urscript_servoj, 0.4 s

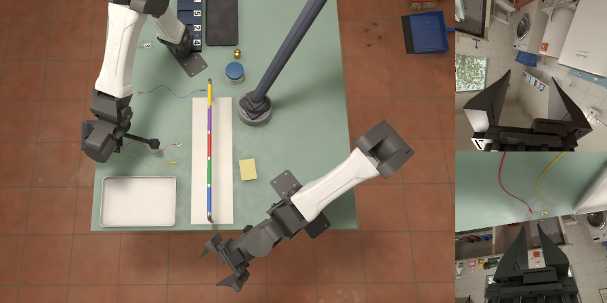R joints 33 14 111 36 123 58, 407 -148 41, 53 -31 -79, 51 86 1, 24. L joints -1 -42 167 -18 87 3, 359 294 96, 95 -3 -29, 2 100 -6, 75. Camera 279 258 1014, -13 -19 -97, -81 58 0
servoj([0.5771, 0.2372, 1.9357, 0.6345, 2.1479, 1.0186]) # right
rq_move(173) # right
servoj([-0.0139, -0.7317, 2.9121, -0.3099, 1.5251, 0.0496]) # left
rq_move(0) # left

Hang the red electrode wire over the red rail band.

servoj([0.5773, 0.2405, 1.9370, 0.6191, 2.1497, 1.0175]) # right
rq_move(172) # right
